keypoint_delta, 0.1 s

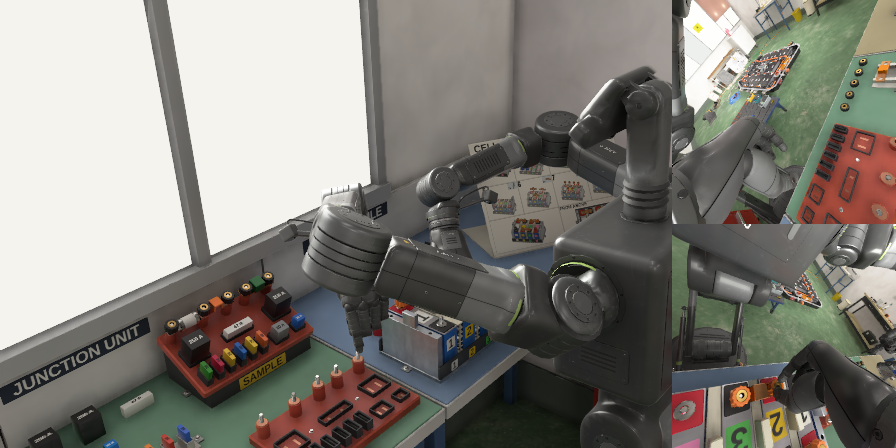R 188 735 1225, 0 100 0, 11 0 -99, 1, tips 15 35 124, 16 58 126, 6 44 74, -10 40 66, -21 39 59. L -20 670 1010, 0 100 0, -17 0 99, 20, tips 15 -22 124, 15 -71 126, 7 -43 74, -10 -40 66, -22 -39 59. Base. Camera 1724, -3 41 91, 100 8 0

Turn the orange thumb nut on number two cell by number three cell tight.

R500506501511499505488500499t501500500i500501500m500500500r500500500l500500500 L500500500499499505500499496t500500500i500500500m500500500r500500500l501500499 B500500500
